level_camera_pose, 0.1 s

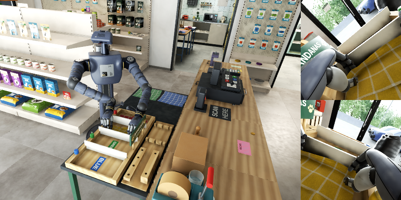R -249 884 1127, 18 86 -47, -31 -40 -86, 8, tips 15 31 124, 15 63 126, 6 44 74, -10 40 66, -21 39 59. L -90 885 1072, -11 91 -39, 30 41 86, 17, tips 15 -31 124, 24 -63 125, 6 -63 126, -10 -40 66, -22 -39 59. Base. Camera 929, 3 49 87, 100 -5 0
R438721532518586453469460414008t500500500i500500500m500500500r500500500l500500500 L477721518489591461530541586017t500500500i500500500m500500500r500500500l500500500 B500500500

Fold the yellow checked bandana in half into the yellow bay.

R438720532518586453469460414007m500500499l501500500 L478721519488591461530541586017i500499500m500500499
